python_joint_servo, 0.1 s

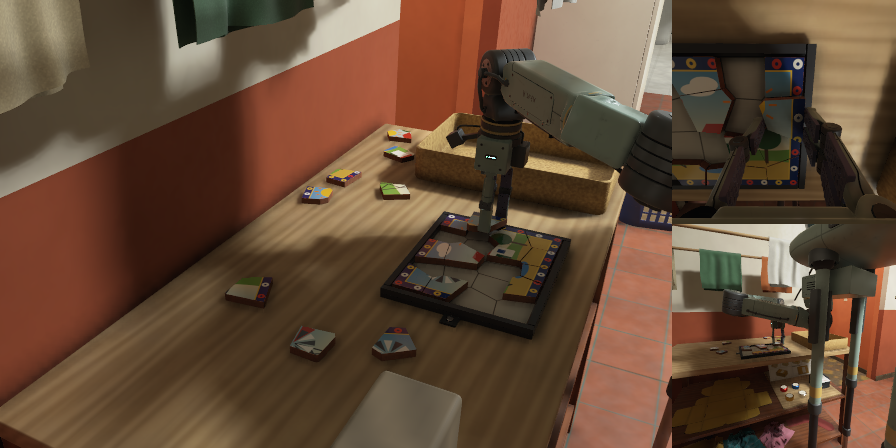R joints -68 101 79 136 74 89 -51, 548 -15 48, 0 -1 -100, -31 -95 1, 48. Torso joints 554. Base. Camera 646 1018 560, 14 -87 -47, -99 -16 0
arm.servo_j([-1.181, 1.767, 1.378, 2.382, 1.296, 1.553, -0.898])
arm.gripper.move(0.048)
torso.move(0.554)
base.move(0.000, 0.000, 0.000)

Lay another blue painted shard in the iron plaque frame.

arm.servo_j([-1.181, 1.760, 1.395, 2.387, 1.313, 1.544, -0.900])
arm.gripper.move(0.042)
